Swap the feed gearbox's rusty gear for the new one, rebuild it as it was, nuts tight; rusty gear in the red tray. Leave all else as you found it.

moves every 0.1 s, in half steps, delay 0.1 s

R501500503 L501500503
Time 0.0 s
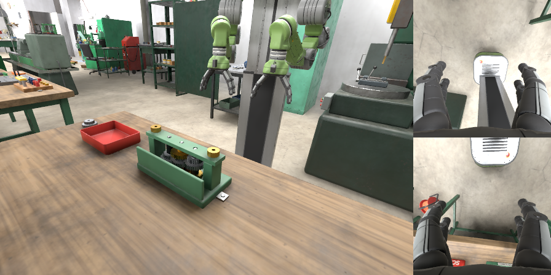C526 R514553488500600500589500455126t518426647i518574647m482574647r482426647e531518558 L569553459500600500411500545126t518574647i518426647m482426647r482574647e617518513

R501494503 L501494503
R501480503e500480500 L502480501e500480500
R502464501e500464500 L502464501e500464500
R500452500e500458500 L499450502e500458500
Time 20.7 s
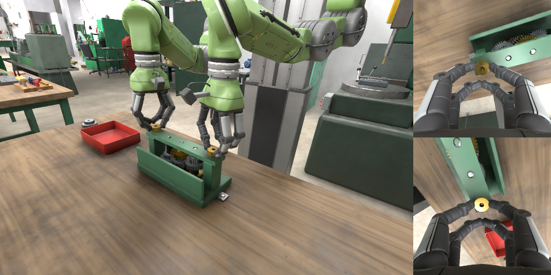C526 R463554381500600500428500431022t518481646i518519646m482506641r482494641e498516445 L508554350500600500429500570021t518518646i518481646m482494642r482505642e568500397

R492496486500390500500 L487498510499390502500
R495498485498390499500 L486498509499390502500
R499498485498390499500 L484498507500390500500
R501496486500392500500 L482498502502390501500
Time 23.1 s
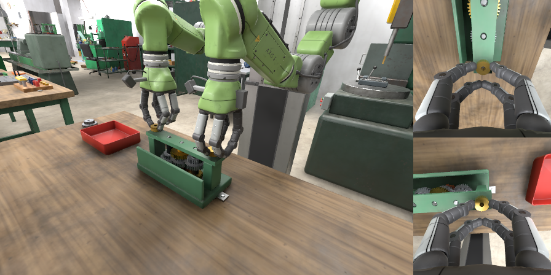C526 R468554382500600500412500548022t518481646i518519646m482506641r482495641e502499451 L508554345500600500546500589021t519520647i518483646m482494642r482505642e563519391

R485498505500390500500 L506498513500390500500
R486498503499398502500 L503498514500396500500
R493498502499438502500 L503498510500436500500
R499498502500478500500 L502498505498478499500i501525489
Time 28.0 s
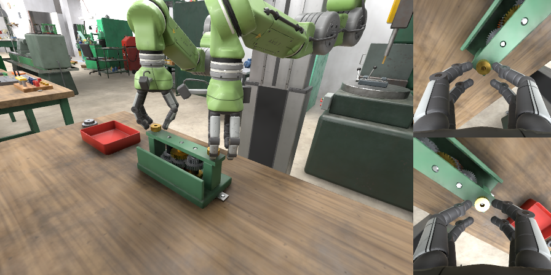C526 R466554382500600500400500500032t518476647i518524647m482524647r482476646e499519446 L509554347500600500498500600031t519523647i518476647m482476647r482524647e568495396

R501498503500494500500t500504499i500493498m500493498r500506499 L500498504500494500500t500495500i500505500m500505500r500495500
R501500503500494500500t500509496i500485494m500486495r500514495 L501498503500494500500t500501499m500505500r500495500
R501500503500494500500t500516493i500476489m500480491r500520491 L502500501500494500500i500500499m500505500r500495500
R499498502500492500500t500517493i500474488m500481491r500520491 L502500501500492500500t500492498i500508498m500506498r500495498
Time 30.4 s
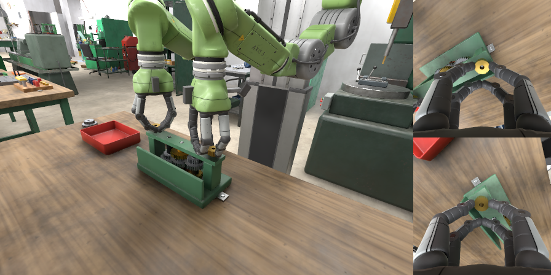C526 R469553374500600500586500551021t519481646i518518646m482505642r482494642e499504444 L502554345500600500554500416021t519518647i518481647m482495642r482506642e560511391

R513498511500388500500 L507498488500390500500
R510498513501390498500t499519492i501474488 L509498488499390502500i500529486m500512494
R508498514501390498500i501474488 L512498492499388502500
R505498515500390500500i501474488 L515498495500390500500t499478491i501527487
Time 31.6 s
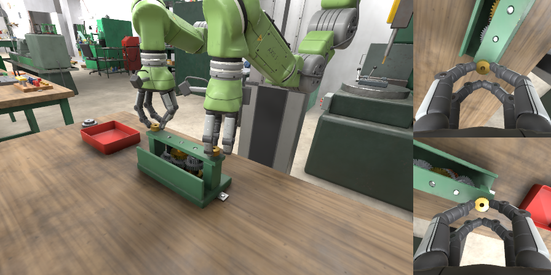C526 R467553382500600500400500509021t518481646i518519646m482505642r482494642e501497451 L509553347500600500506500600021t518519647i518483646m482495642r482506642e564519393

R493498502500436500500i502473488 L502498511500436500500
R499498502500478500500i502473488 L502498505500478500500
Rt500516494i502477491m500492496r500508496
Rt500510497i502485495m500499500r500501500
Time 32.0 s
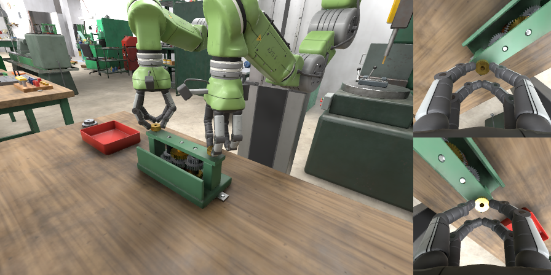C526 R465553382500600500402500481022t519481646i518519647m482506642r482493642e501496451 L509553348500600500477500597021t518519647i518482647m482495642r482506642e565519393

Rt500508497i502487496m500502501r500498501
Ri502487496
Ri502487496
Ri502487496
Ri502487496
Ri502487495
Ri502486495
Ri502486495
Rt500504499i501493498 L503498503498502499500t500489496i500514495m500506497r500494497
R501498503500504500500t500500501i500500501 L504498501498506499500t500501500i500501500m500501500r500499500
R506498502500532500500t500499500i500501500m500501500r500499500e501514498 L503498497500532500500i500499500m500499500r500501500
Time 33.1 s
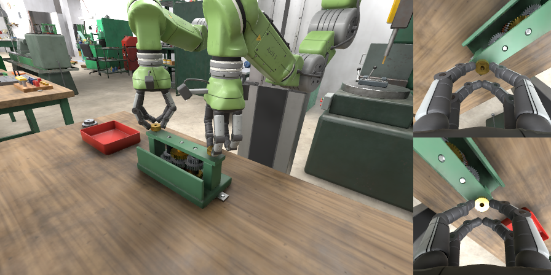C526 R466553382501600500402501482024t519480647i518520647m482507643r482492643e501496451 L509553348500600500479500598023t518519647i518481647m482494642r482506642e565519394

R514500501500576500500t500499499i500501500m500502500r500498500 L504498491500574500500t500502500i500499500m500499500r500501500
R518500498500604500500t500498499i500502499m500503500r500497500 L501500486500602500500t500502500i500499500m500498500r500502500
R517498496502612501500t500497499i500502499m500504500r500496500 L496498483500612500500t500502500i500498500m500498500r500502500
R516498491500612500500t500496500i500505499m500511502r500490502 L492498486500614500500t500505499i500494499m500488502r500511502
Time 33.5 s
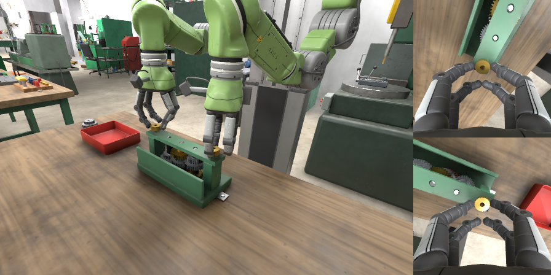C526 R469553382500600500413500549029t519477646i518522647m482510643r482489643e502501450 L509553345500600500546500589028t518523648i518479647m482492643r482508643e564516392

R515498489500612500500t500498501i500503500m500512503r500489503 L489498489500614500500i500496499m500486503r500513503
R511498489500614500500m500511503r500490503 L486498492500614500500t500502500m500488503r500512503
R508498486500614500500m500507502r500493502 L485498494499612502500t500499500m500492502r500508502
R504500484500614500500m500504501 L486498499499612502500r500505501
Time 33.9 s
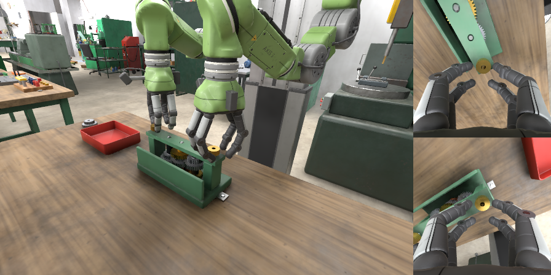C526 R471553378500600500480500598034t519475647i518526647m482523646r482477646e501505448 L506553343500600500597500523035t518526647i518475646m482478646r482522646e562512391

R499500485500614500500 L484498502500614500500
R497498486500614500500 L484498507500614500500
R494498487500612500500m500501500 L486498509500612500500
R490498487500612500500 L489498513500612500500
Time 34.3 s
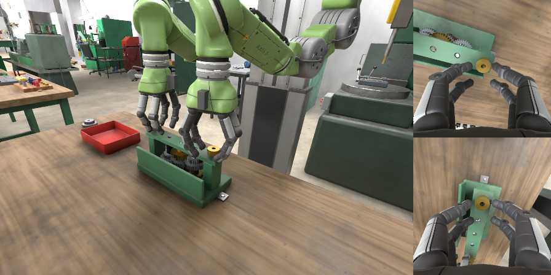C526 R470553375500600500562500579034t519475647i518526647m482524646r482476646e500508444 L502553343500600500581500441034t518525647i518475646m482476646r482524646e560508390

R487498490500612500500 L492498516499612502500
R485498494502614501500 L495498519499614502500
R486498499500614500500 L497498518500612500500
R484498502499612502500 L502500518500612500500
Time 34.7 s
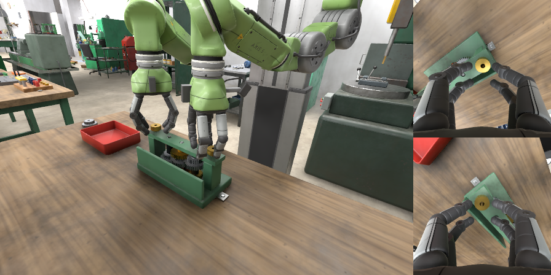C526 R467553373500600500600500504034t519475647i518526647m482525646r482476646e498511441 L500553347500600500508500400034t518525647i518475646m482476646r482524646e561505392

R484500507500612500500 L505500519500612500500
R486500509500612500500 L508500518500614500500
R487498512500612500500 L511498515500612500500
R490498513500614500500 L515498512500612500500
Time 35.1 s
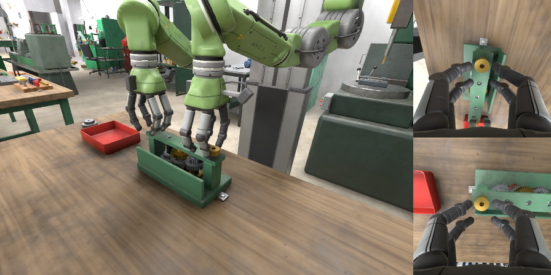C526 R463553375500600500569500427034t519475647i518526647m482525646r482476646e496514441 L502553350500600500430500429034t518525647i518475646m482476646r482524646e563503395

R493498517500614500500 L517498511500614500500
R497498518500614500500 L519498507499614502500
R500498517500612500500 L518498503500612500500
R504498519500612500500 L518500498500612500500
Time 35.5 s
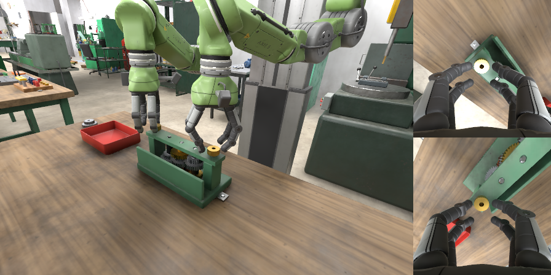C526 R462553378500600500489500401034t519475647i518526647m482525646r482476646e496518442 L505553351500600500400500507034t518525647i518475646m482476646r482524646e567500397

R508500518500612500500 L517500496500614500500
R511500517502612501500e504504506 L516498493500614500500e507498498
R514498514500612500500 L515498489500614500500
R517498511500612500500 L511500487500612500500
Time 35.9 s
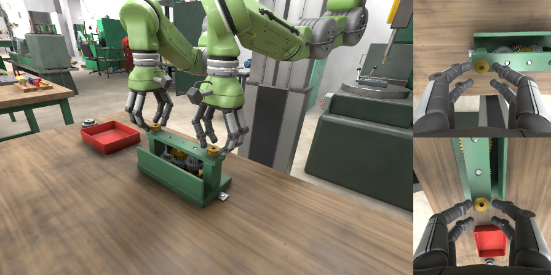C526 R464553381500600500418500443034t519475647i518526647m482525646r482476646e498519445 L508553350500600500440500580034t518525647i518475646m482476646r482524646e569498397

R519500507500614500500 L508498486500614500500
R514498503500588500500 L504498489500588500500
R507498503500542500500 L504498495500542500500
hold
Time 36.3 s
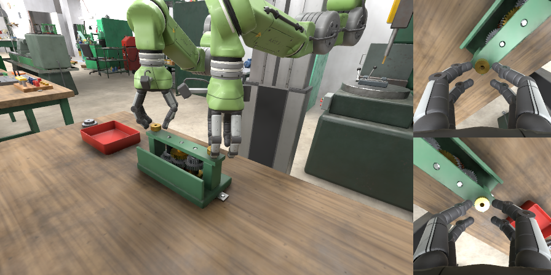C526 R466553382500600500400500501034t519475647i518526647m482525646r482476646e499519446 L509553347500600500498500600034t518525647i518475646m482476646r482524646e568495396

L501500503
hold
Rt500506500i500494500m500495500r500505500 Lt500494500i500505500m500505500r500495500
R500498500500496500500i500489500m500490500r500510500 L501498503500496500500t500489500i500511500m500510500r500490500e498512499
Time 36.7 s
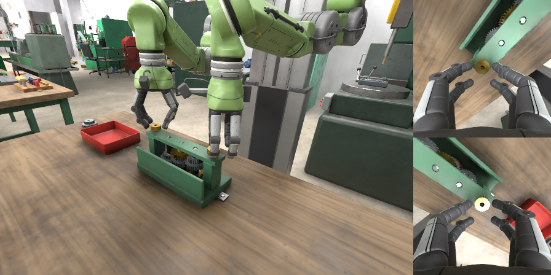C526 R466553382500600500400500501031t519477647i518524647m482524646r482476646e499519447 L509553347500600500498500600032t518523647i518476646m482477646r482524646e568495396

R500498500500494500500t500506500i500493500m500495500r500505500 L501498503500494500500t500497499i500504499m500504499r500496499e498516499
R499498502500494500500t500501500i500500499m500495500r500505500 L499498502499494502500t500492497i500512496m500512496r500488496e498512499
R501500503500496500500t500505498i500493498m500496499r500504499 L501500503500494500500t500485493i500521491m500519492r500481492e498506499
R501500503500496500500t500512495i500483494m500486495r500514495 L501498503500494500500t500482492i500525489m500521490r500479490
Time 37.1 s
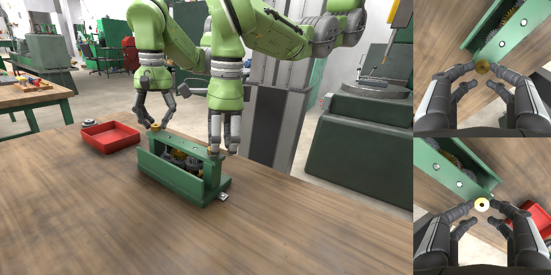C526 R466553382500600500400500497025t519480647i518521647m482516646r482484646e499519446 L509553347500600500494500600023t518519646i518480646m482491643r482509643e568497397

R499498502500486500500t500519492i500474489m500478490r500522490 L501498503500486500500t500483493m500513494r500487494
R497498501500470500500t500519492i500472488m500480490r500520490 L500496504500472500500t500481493i500526489m500512495r500488495
R494498500498446499500t500520492i500471487m500486493 L499496508500446500500
R488496498498416499500 L497498514498416499500
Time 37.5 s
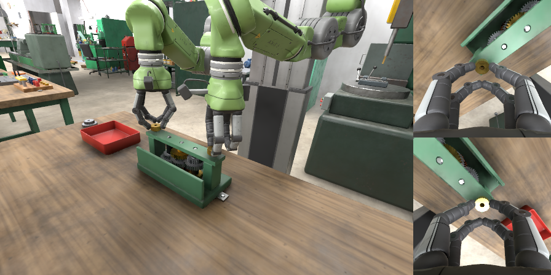C526 R465553382500600500403500474021t519482646i518519646m482506642r482495642e498518446 L509553348500600500471500596022t518518646i518481646m482495642r482506642e568499397

R487496495500396500500 L493498517498396499500
R488498491500390500500 L490498513499390502500
R490498487500390500500e494492493 L489498513499390502500e492510499
R492496486497392501500 L487498510500390500500
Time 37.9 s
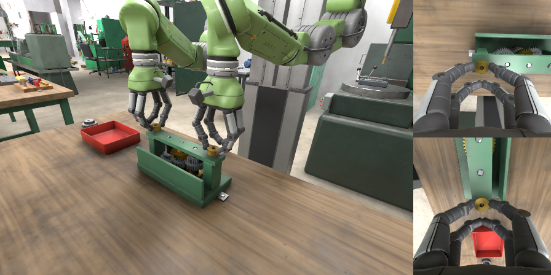C526 R463553380501600500452501412021t519481647i518519646m482506642r482495642e497515444 L507553351500600500411500545022t518518646i518480646m482495642r482506642e568502397

R495496485498390499500 L484498507500390500500
R499496485500390500500 L483498504500390500500
R504496484499390502500 L483496500500390500500
R506496485497390501500 L484498496500390500500
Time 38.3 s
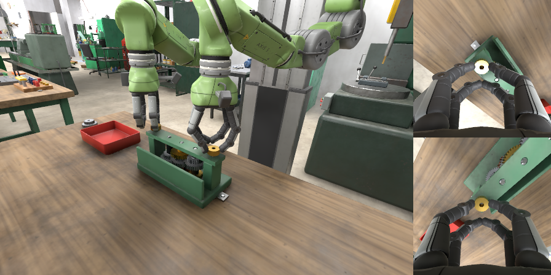C526 R462553376500600501533500406021t519481647i518518646m482506642r482495642e496511442 L503553351500600500407500464022t518518646i518480646m482495642r482506642e564505396

R510496487498390499500 L485498494499390502500
R513496488500390500500 L488498491499390502500
R514496491500392500500 L491496490502390501500
R517496494498390499500t499521491i501473488 L492496488502390501500
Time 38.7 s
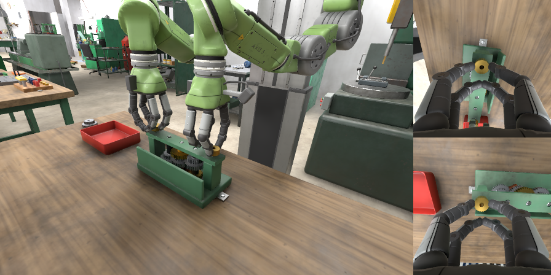C526 R465553374500600501592500461021t519481647i518518646m482506642r482495642e497508441 L501553348500600500465500406022t519518647i518480646m482495642r482506642e561508393

R519496496498390499500 L494498487500390500500
R517496500498390499500 L499496487500390500500
R518496505498390499500 L503496486500390500500
R517496507500390500500 L505498487500390500500
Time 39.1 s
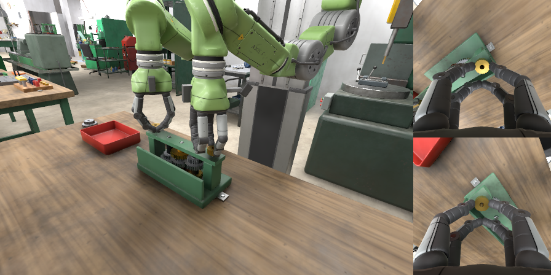C526 R468553374500600500590500543021t519481647i518519647m482506642r482495642e499505443 L501553345500600500546500411022t519518647i518481646m482495642r482506642e559511391

R515496510500390500500 L508498490499390502500
R515496512500390500500 L510496491499390502500
R511496515500390500500 L511496494500390500500e504506495
R509496516500390500500 L514498497500390500500
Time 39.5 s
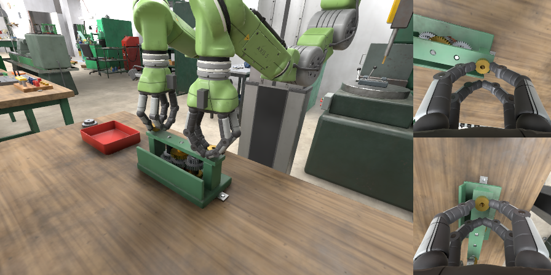C526 R470553377500600500529500596021t519481647i518519647m482506642r482495642e501502447 L504553343500600500597500474022t519520647i518482646m482495642r482506642e560514390

R504498517500390500500 L515498499500390500500
R500496517500388500500 L516496502499388502500
R498496516501390498500 L515496506499388502500
R494496515500390500500e499500508 L513498510500388500500
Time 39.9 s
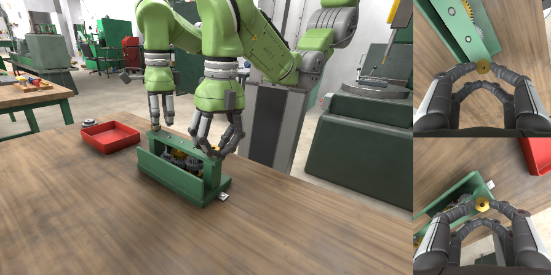C526 R470553380500600500448500586021t519482647i518519647m482506642r482495642e502498450 L507553344500600500584500555022t518520647i518482646m482495642r482506642e562517390

R490496513498390499500e498508506 L513498511500390500500
R489496513500390500500 L509496514500390500500
R486498508500390500500i501471487 L506498517500390500500
R485498505500388500500 L504498519499388502500t500479491i500524489
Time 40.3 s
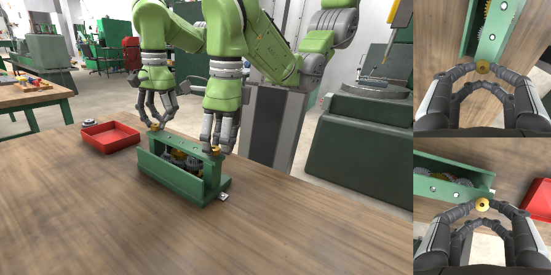C526 R467553382501600500402500519021t518482647i518519647m482506642r482495642e501497451 L509553346500600500516500599022t518519647i518482646m482495642r482506642e564518393

R488496504500414500500 L503496514499414502500
R495492502500460500500 L502492507500460500500
R499492502 L501492503
Re500490500 Lt500483493i500521491m500508496r500492496e499498497
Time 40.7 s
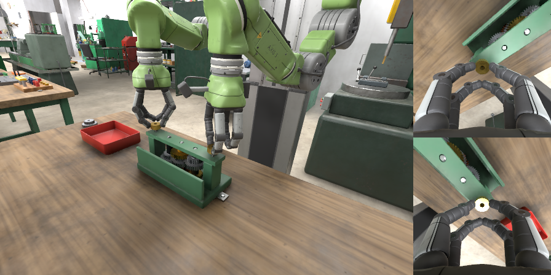C526 R465552382500600500402501480021t518482647i518519647m482506642r482495642e501495450 L509552348500600500477500597022t518519647i518481646m482495642r482506642e565517394

L501498503500500500500t500489496i500514496m500501500r500499500
Lt500490497i500511497m500498501r500502501
hold
R495490502500506500500 L504490500500514500500t500491497i500513496
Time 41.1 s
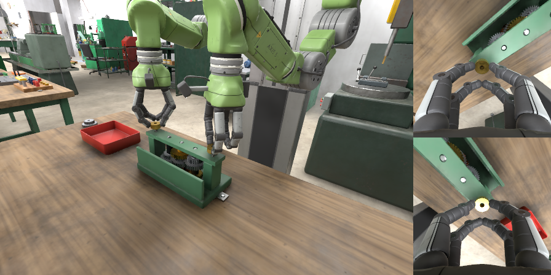C526 R465552382500600501402500481021t518482647i518519647m482506642r482495642e501494451 L509552348500600500477500597023t518519647i518480647m482493643r482508643e565517394

R483478506500516500500 L508478495500540500500
R459476516497526501500e484514496 L522478483500564500500
R430486531499532502500 L538488468500580500500t500490496i500514495m500502499r500498499
R412496545500534500500 L549498457500586500500t500488495i500517493m500504498r500496498
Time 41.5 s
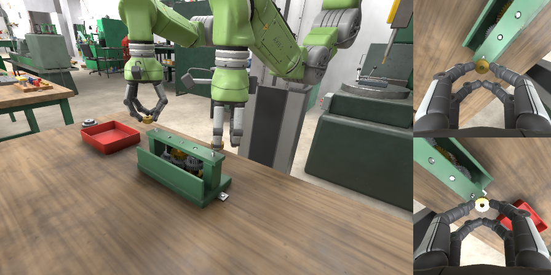C526 R456548386500600500400500498021t518482647i518519647m482506642r482495642e497495450 L514549344500600500521500598023t518519647i518480647m482493643r482508643e567513393

R410498555500536500500 L554508450500588500500t500486494i500520492m500507497r500493497
R418500567500536500500 L556518451500588500500t500485494i500522491m500509496r500491496
R429498578502534501500 L552528454498588499500t500483493i500524490m500510495r500490495
R440498588501534503500 L545538462498590499500t500481492i500527488m500512494r500488494
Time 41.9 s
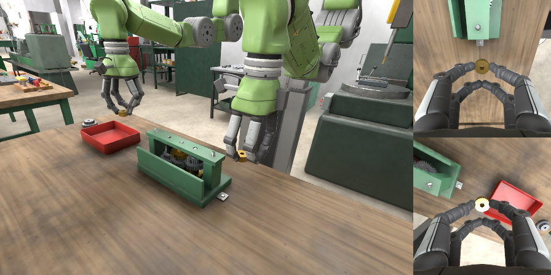C526 R438548399501600500403501525021t518482647i518519647m482506642r482495642e492495454 L525553333500600500577500564022t518518647i518480647m482494642r482506642e571512390

R450500594501536503500 L538550470500590500500
R463506600502536501500e504518538 L528558477499588502500
R475508604502534501500 L519566484497588501500
R487514604500534500500 L512572492498572499500
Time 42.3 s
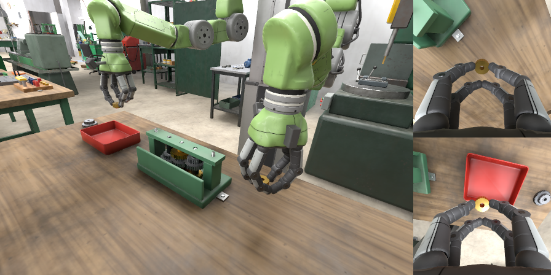C526 R429550421501600500413501550021t518482647i518519647m482506642r482495642e493498463 L531566327500600500600500501022t518518647i518480646m482495642r482506642e574516390

R496520604500534500500 L505572498498544499500
R505534598502536501500 L502560501499522502500
R510544590502536501500 L501540503
R512556575502534501500 L501522503498500499500
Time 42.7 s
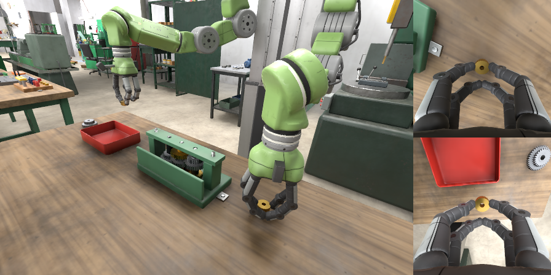C526 R429557443500600499430501572021t518482647i518519647m482506642r482495642e500503471 L532579327500600501598500479022t518518647i518480646m482495642r482506642e575519390

R511568554502534501500
R509578531502530501500
R505580515502520501500
R502568505502510501500
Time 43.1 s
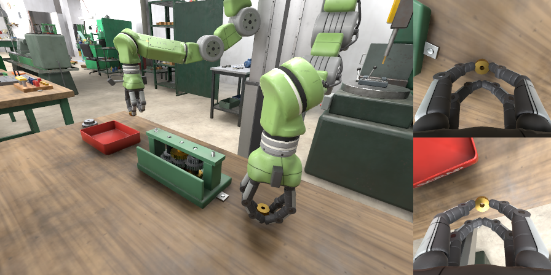C526 R430573451500600500447500585021t518482647i518519647m482506642r482495642e504510473 L532580327500600500598500479022t518518647i518481646m482495642r482506642e575520391

R502546501500504500500
R502522501
R502506501
hold
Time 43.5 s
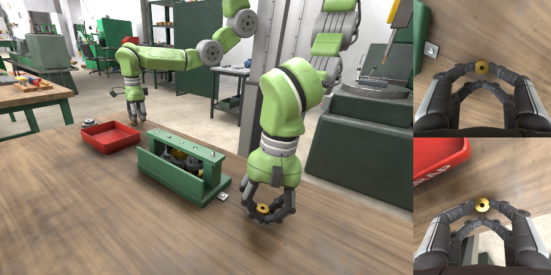C526 R430580451500600500449500586021t518482647i518519647m482506642r482495642e504513473 L532580327500600500598500479022t518518647i518481646m482495642r482506642e575520391

hold
hold
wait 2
L500500500
hold
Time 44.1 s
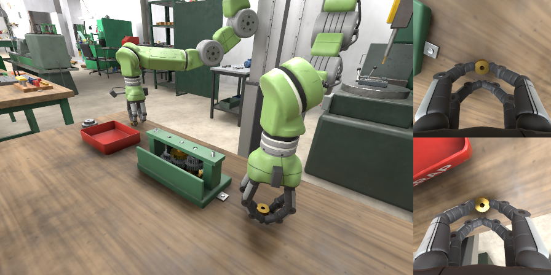C526 R430580450500600500449500586021t518482647i518519647m482506642r482495642e504513473 L531580327500600500598500479022t518518647i518481646m482495642r482506642e575520391

L500500500
hold
hold
L501500503500504500500t500486495i499521492m500509496r500491496
L501500503500506500500t500495499i500507498m500503499r500497499
